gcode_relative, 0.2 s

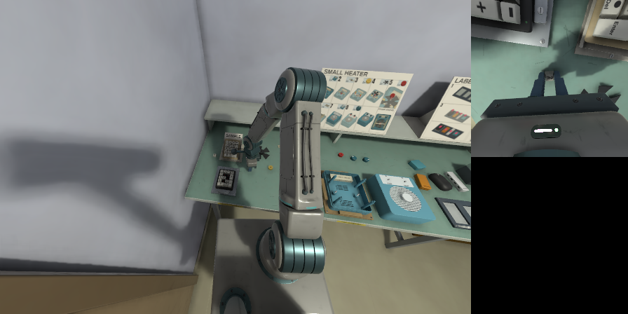R 488 76 16, 0 0 -100, 100 9 0, 19. Base. Camera -2 151 766, 60 1 -80, 1 -100 0

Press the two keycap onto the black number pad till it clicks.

G91 G1 X0.0 Y0.0 Z0.0 A0.0 B0.0 C0.0 S13.1
